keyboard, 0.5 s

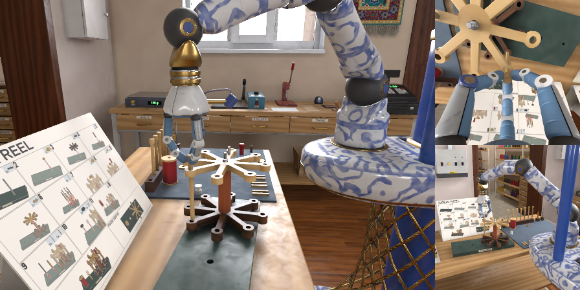R -60 202 604, 2 100 0, -49 1 -87, 10, tips 0 -15 145, 13 7 146, -9 5 146. Base. Camera 405, 0 28 96, 100 0 0

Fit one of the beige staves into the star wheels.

> d1 f10 x10
